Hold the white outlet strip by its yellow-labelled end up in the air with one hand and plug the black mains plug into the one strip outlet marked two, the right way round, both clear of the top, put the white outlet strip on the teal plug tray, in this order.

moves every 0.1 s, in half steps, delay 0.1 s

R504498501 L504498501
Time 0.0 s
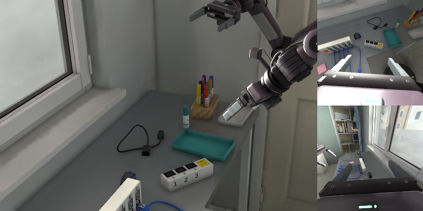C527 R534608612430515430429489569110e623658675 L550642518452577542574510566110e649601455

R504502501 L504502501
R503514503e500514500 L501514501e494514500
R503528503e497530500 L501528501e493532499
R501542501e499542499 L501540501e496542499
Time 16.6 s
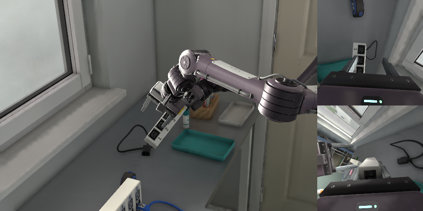C527 R504682595422531446480570569046e623701646 L490674576459582541423445533074e570620494

R587488552493488487500e519506531 L491550565499480476500
R584490549494488489500e519500545 L492560569499478476487
R579488546494488489500e522492568 L491560571499480476500
R567490540496490490500e522486577 L492562564499482479508
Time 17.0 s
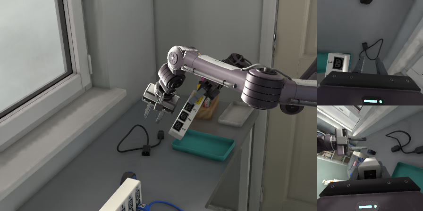C527 R522680607430536438480574564046e629702654 L487684590469588535411460521032e562621513

R552492530497492491500e521484567 L492564555499486484500
R534494517e515486544 L492566541499490490512
R516496504499498499500e505494520 L491564525500494494500
L493554515
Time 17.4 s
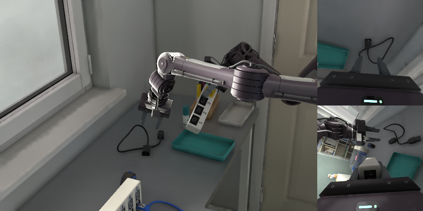C527 R534679614436538433482577562046e634700667 L485699602478592531404473512044e560628534

R501496499 L496540507
L500524503
L503510500
hold
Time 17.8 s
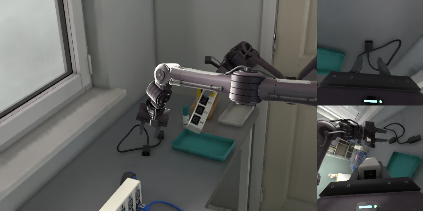C527 R534679614436538433482577561046e634700668 L483709605478593531404474511044e560633540

hold
hold
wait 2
R501498496499500501500 L504498496
L504498493
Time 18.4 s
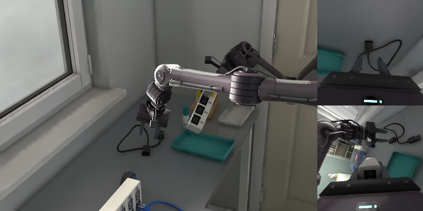C527 R534679614436538433482577561046e634700668 L483709605478593531404474511044e560634540

hold
hold
hold
L503510500
